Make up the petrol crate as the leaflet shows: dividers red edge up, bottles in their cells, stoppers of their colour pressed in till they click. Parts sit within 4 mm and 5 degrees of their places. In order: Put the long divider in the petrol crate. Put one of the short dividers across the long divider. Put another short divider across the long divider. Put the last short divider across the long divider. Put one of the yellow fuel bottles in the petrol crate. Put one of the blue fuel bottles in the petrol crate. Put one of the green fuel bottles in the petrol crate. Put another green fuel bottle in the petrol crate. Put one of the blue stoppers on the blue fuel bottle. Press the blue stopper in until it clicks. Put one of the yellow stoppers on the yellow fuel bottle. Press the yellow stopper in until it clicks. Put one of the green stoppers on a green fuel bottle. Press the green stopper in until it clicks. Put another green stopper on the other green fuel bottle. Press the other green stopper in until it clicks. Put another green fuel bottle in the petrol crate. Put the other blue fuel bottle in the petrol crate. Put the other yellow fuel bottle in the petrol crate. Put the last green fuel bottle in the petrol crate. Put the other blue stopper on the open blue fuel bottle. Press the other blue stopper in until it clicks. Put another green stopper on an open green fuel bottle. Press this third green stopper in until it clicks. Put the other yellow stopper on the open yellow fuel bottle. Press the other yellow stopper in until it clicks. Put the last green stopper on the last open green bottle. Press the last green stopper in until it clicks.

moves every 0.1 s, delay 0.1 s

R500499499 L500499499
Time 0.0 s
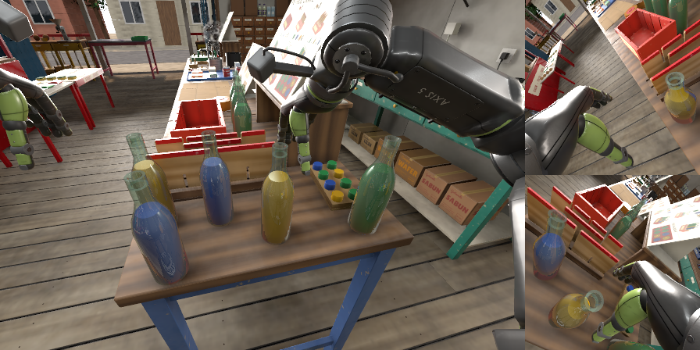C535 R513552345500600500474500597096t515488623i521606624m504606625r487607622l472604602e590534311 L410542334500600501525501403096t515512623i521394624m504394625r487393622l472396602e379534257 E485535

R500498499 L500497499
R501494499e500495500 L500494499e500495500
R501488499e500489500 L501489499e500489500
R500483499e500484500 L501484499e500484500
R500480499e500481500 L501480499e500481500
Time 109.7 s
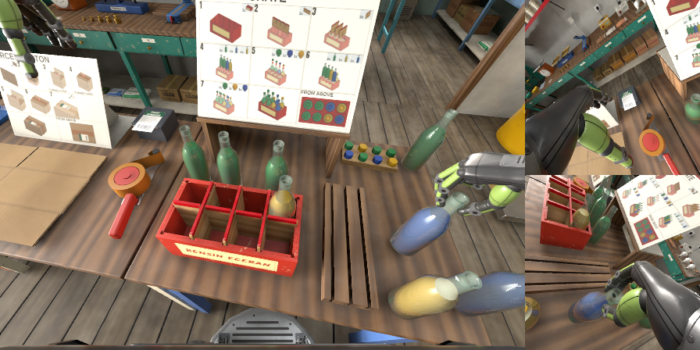C552 R586585305500600500430501572018t515529624i524562626m506562625r491541557l479540552e632558225 L404545357500600500500500400096t515512623i521394624m504394625r487393622l472396602e375538275 E500552

R465456506500501501500m500489495r499501499
R462457506500502500500
R461459506
R459461506501501500500
R458461506501502501500e491463538
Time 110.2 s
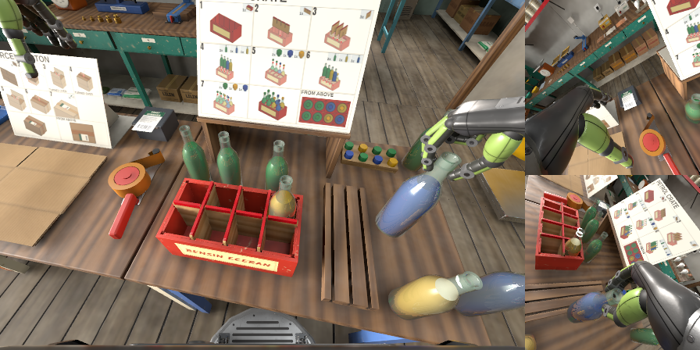C552 R566563309501600499432501573018t515529624i523562626m506562625r490542556l478541552e632543246 L404545357500600500500500400096t515512623i521394624m504394625r487393622l472396602e376538274 E500552

R458462506e487460536
R457462507e482457536
R455463507500501500500e477457536
R455465507500502500500e473458532
R455466507500502500500
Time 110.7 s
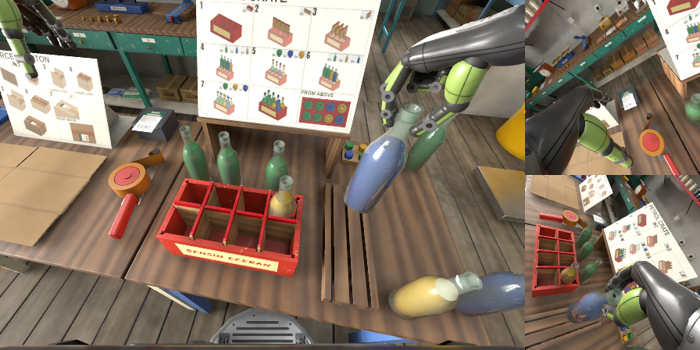C552 R543544313501600500434501575018t515529624i523562626m506562625r490542556l478541552e621521265 L404545357500600500500500400096t515512623i521394624m504394625r487393622l472396602e376538274 E500552

R455467507
R454469507501502501500
R453474507e461468520
R453480507e460471518
R454488507501501500500t501524492i498486495r500501499l500501499e461478518
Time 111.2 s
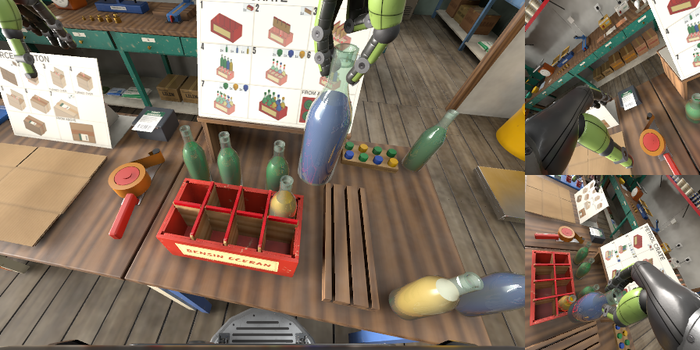C552 R517530318501600500436501577018t515529624i523562626m506562625r490542556l478541552e601502277 L404545357500600500500500400096t515512623i521394624m504394625r487393622l472396602e376538274 E500552

R458500506501502500500e465485517
R464512505e471492515
R473524504500501501500e479498513
R481534503500502501500e486503513
R489540501e491506512
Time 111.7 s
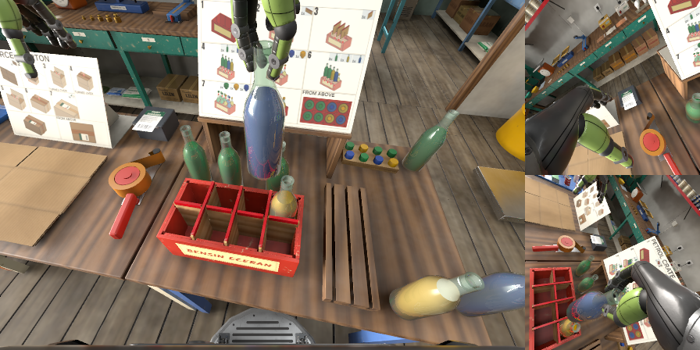C552 R497537321501600500438501579018t515529624i524562626m506562625r490543555l478542551e587498285 L404545357500600500500500400096t515512623i521394624m504394625r487393622l472396602e376538274 E500552

R494542499e495508511
R498537498e497508509
R500529498
R501519498500501500500
R502511498
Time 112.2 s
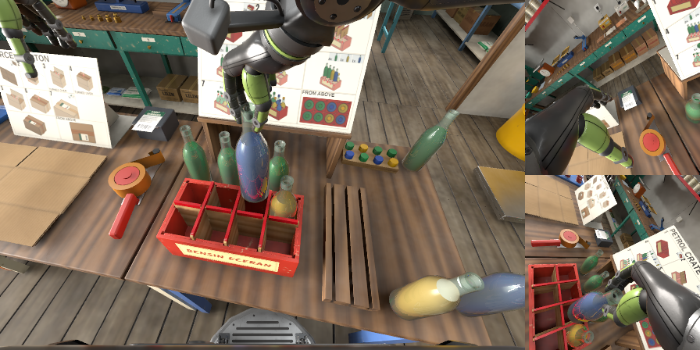C552 R494558322501600500439501579018t515529624i524562626m506562625r490543555l478542551e585502290 L404545356500600500500500400096t515512623i521394624m504394625r487393622l472396602e376538274 E500552

R502503499
hold
hold
R501497498
hold
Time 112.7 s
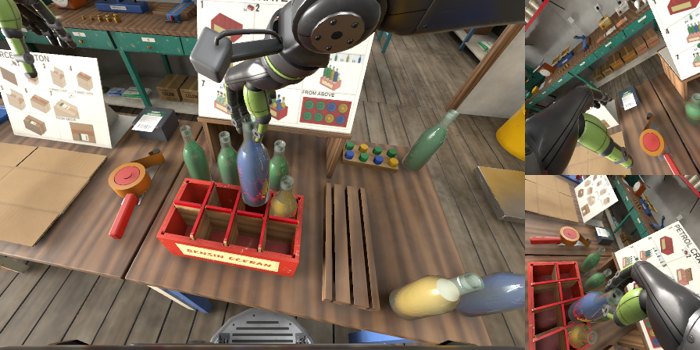C552 R494560322501600500440501580018t515529624i524562626m506562625r490543555l478542551e585502290 L404545356500600500500500400096t515512623i521394624m504394625r487393622l472396602e376538274 E500552

hold
R500499499
R499501499
R499501498
R499500498
